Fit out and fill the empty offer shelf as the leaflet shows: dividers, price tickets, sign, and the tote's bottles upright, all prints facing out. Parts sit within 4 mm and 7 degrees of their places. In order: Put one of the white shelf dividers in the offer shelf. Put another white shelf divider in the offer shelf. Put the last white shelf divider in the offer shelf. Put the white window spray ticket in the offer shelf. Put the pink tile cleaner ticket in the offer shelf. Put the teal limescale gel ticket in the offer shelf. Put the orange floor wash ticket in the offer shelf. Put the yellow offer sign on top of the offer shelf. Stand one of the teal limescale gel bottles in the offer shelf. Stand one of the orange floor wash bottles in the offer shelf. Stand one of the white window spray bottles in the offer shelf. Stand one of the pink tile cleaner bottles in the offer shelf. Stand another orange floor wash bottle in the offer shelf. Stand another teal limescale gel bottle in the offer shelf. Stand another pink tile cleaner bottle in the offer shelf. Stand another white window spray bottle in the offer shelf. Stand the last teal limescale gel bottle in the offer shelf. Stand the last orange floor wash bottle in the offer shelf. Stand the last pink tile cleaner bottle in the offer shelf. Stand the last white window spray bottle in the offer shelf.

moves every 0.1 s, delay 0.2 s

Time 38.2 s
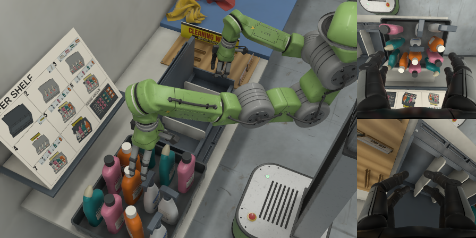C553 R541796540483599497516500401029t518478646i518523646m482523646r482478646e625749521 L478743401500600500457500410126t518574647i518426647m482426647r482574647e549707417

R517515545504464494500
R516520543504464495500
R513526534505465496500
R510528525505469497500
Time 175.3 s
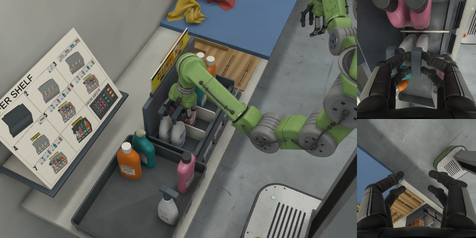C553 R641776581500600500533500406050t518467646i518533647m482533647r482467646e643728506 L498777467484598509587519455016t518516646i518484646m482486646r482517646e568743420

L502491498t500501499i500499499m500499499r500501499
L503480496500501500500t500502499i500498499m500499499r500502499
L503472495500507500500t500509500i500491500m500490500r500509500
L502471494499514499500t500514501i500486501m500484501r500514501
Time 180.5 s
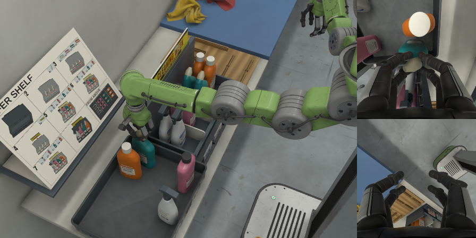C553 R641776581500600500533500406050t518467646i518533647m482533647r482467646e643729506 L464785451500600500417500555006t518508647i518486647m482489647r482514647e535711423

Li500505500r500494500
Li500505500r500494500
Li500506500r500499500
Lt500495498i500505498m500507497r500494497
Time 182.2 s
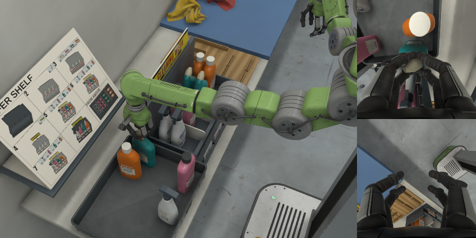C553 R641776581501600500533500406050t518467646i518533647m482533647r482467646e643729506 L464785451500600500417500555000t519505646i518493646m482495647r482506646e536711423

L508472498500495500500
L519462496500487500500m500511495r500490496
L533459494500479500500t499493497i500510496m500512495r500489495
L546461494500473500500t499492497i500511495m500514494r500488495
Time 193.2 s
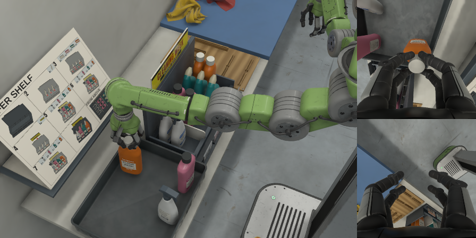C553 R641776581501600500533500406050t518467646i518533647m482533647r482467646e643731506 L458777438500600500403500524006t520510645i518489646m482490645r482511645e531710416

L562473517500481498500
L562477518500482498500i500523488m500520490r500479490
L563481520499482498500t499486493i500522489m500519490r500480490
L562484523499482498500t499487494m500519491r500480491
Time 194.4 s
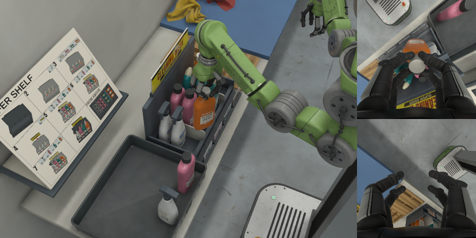C553 R641776581501600500533500406050t519467646i518533647m482533647r482467646e643731506 L524752473500600500413500450005t520510646i518489646m482491645r482511646e575718421

L539482552501484499500t499490496i500516493m500513494r500486494
L538484553501485500500t499491496i500515494m500512495r500487495
L533488556501484500500t498492496i500514494m500511495r500488495
L528494559501483500500t498492497i500513495m500510496r500489496
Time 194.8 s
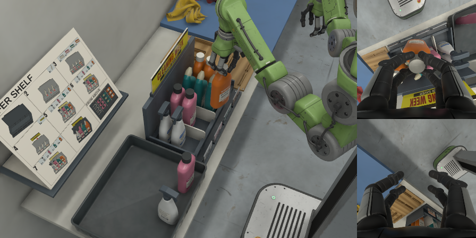C553 R641776581501600500533500406050t518467646i518533647m482533647r482467646e643731506 L538747492500600500425500434005t520510646i518489646m482491645r482511646e578712432

L515504560501483500500t498493497i500512495m500509496r500490496
L504515558502483500500
L495526547502486500500t499494497i500510496m500507497r500491496
L492532533502490500500t499494498r500492497
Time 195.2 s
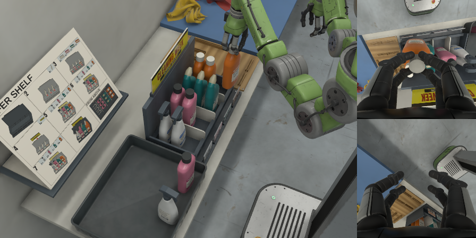C553 R641776582500600500533500406050t518467646i518533647m482533647r482467646e643731506 L549746519500600498445499416006t520511646i518489647m482490646r482512646e578709451

L494530516502494500500i500509497m500506498
L497523505t499494498
L500512499503499501500t499495498i500509497r500493498
Lt499496498i500507497m500504498r500495498e501487496
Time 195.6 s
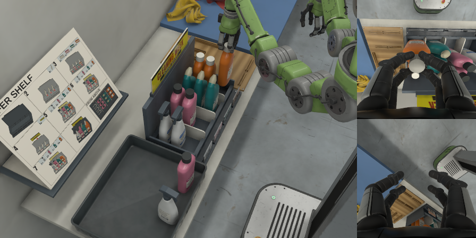C553 R641776582501600500533500406050t518467646i518533647m482533647r482467646e643731506 L546758532501600498456499410007t520511647i518488647m482490646r482512646e574714463

Lt499497499i500506498m500503499r500496499e501483498
L500498499t499498499i500505498m500502499r500497499
Li500504498m500501499r500498499
hold
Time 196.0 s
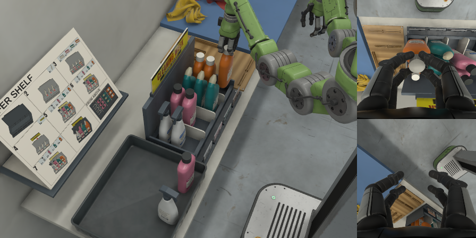C553 R641776581500600500533500406050t518467646i518533647m482533647r482467646e643731506 L546761532500600500457500410007t520511647i518488647m482489646r482512647e574716462

L500498498t499498499r500498499
L499499497t499497499i500505498m500503499r500497499
Lt499495498i500508497m500505498r500494498
Li500509497m500506498r500493498
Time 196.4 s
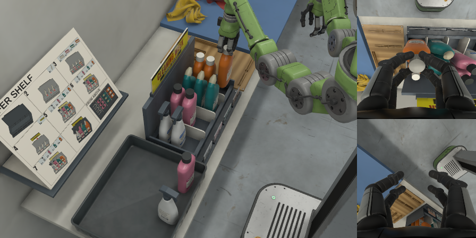C553 R641776582500600500533500406050t519467646i518533647m482533647r482467646e643731506 L546761532500600500457501410008t520511647i518488647m482489646r482512647e574716462

hold
Li500508497m500505498r500494498
L500500499t499497499i500506498m500503499r500496498
L499506499i500505498r500497499
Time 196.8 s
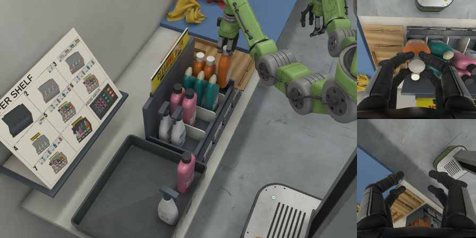C553 R641776581500600500533500406050t518467646i518533647m482533647r482467646e643731506 L545761532500600501457501410007t520511647i518488647m482489646r482512647e574717462

L497514500t499498499m500502499
L496523500i500504499m500501500r500498499
L496528500
L497531500
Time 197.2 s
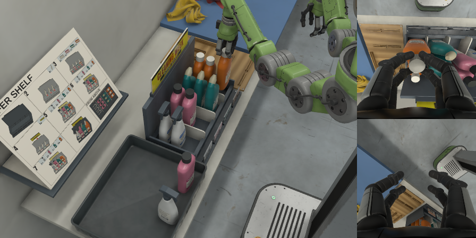C553 R641776581500600500533500406050t518467646i518533647m482533647r482467646e643731506 L545766533500600500457500410008t520511647i518488647m482489646r482512647e574717462

L498527500500500501500
L499520499
L500513499i500504498
L500509499t499498499m500501499r500498499
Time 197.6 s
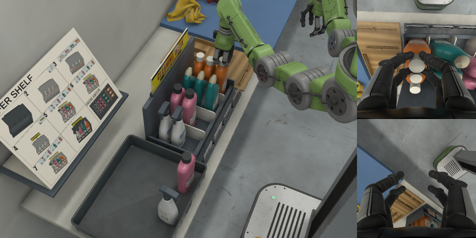C553 R641776582500600500533500406050t518467646i518533647m482533647r482467646e643731506 L543779533500600499457499410008t520511647i518488648m482489647r482512647e573719462

L500505498
Lm500502499
L501500498t499496498i500507497m500504498r500495498
Lt499493498i500511496m500508497r500491497
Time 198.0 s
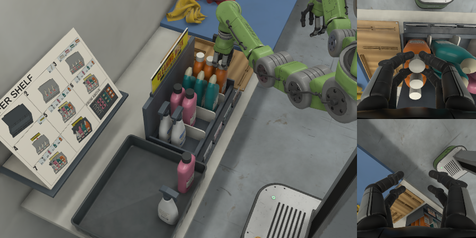C553 R641776581500600500533500406050t519467646i518533647m482533647r482467646e643731506 L543782534500600500457500410008t520512647i518488647m482489646r482513646e573719462

Lt499492497i500512495m500509496r500489496
L501500498t499495498i500509496m500507497r500492497
L501501498t499507500i500496499m500494500r500505500
Lt499521500i500480500m500479501r500520500
Lt499525500i500474500m500473501r500525500
L500495498t499522499i500477500m500477500r500523500
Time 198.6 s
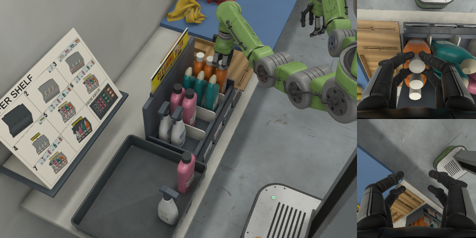C553 R641776581500600500533500406050t519467646i518533647m482533647r482467646e643731506 L543783534500600500457500410008t520512646i518488646m482490645r482513646e573719462

L500486498t499510500i500488500m500488500r500512500
L500475496
L499467490r500501500
L494463479t500499500
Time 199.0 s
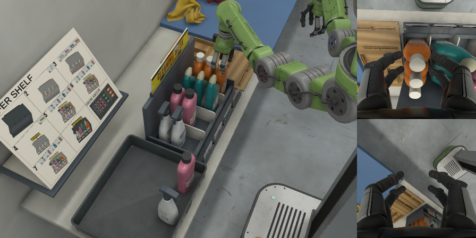C553 R641776582500600500533500406050t519467646i518533647m482533647r482467646e643731506 L543781534500600500457500410060t518538646i518463646m482463646r482537646e573719462

L489465463
L485470450499501499500
L482477442
L480485439499501499500
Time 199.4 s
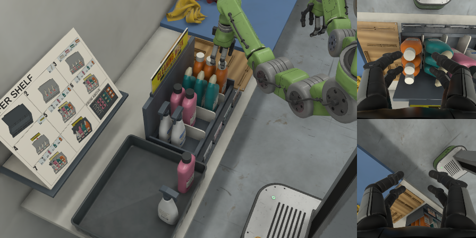C553 R641776582500600500533500406050t518467646i518533647m482533647r482467646e643731506 L540767526499600501457500410060t518538647i518462647m482462647r482538646e573722457

L480492438499501500500
L480496437498502500500
L481499437
L480500437498502499500
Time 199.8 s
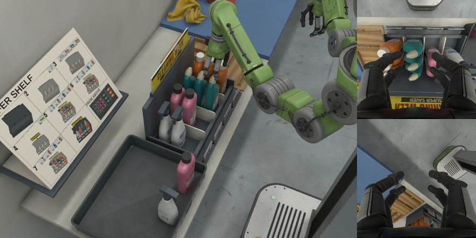C553 R641776581500600500533500406050t518467646i518533647m482533647r482467646e643731506 L532760502500600502455501410060t518538647i518462647m482462647r482538646e572726441

L480499437
L480499437499502500500
L480498437
L480499437499502500500
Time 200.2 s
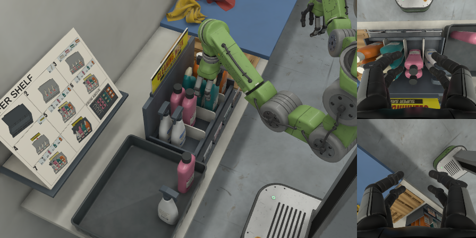C553 R641776581500600500533500406050t519467646i518533647m482533647r482467646e643731506 L525760480500600501453501412060t518538647i518462647m482462647r482538646e574725425

L480500437
L480505437
L480511438499501500500
L482519442499502500500
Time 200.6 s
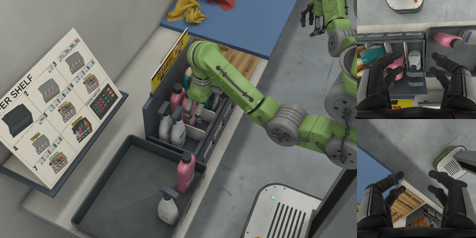C553 R641776581500600500533500406050t519467646i518533647m482533647r482467646e643731506 L515759452500600501451501413060t518538647i518462647m482462647r482538646e576725413

L484525450
L488527462
L493524477
L498518488
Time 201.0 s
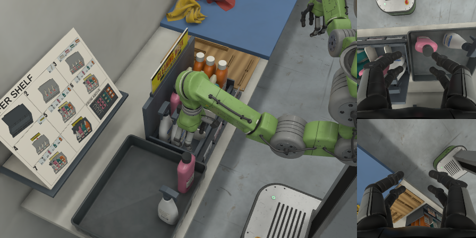C553 R641776581500600500533500406050t518467646i518533647m482533647r482467646e643731506 L508766429501600501450501414060t518538647i518462647m482462647r482538646e576729405

hold
hold
Le505474500
L500500499
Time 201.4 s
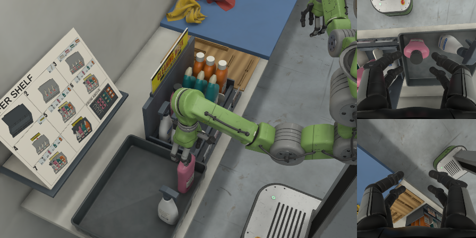C553 R641776581500600500533500406050t518467646i518533647m482533647r482467646e643731506 L506774423501600501450501414060t518538647i518462647m482462647r482538646e577734403

L500500499
L499504500500501500500t500495500i500505500m500505500r500495500
L498512501499502500500t500489500i500511500m500511500r500489500
L498519501499502500500t500488500i500512500m500512500r500488500
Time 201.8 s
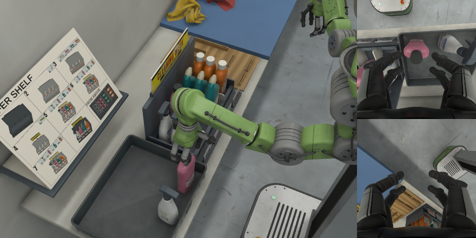C553 R641776581500600500533500406050t518467646i518533647m482533647r482467646e643731506 L506774423500600500450500414060t518538647i518462647m482462647r482538646e576734404

L499522500t500488500i500512500m500512500r500488500
L500517499t500488500i500512500m500512500r500488500
L501509499t500488500i500512500m500512500r500488500
Lt500489500i500512500m500512500r500488500
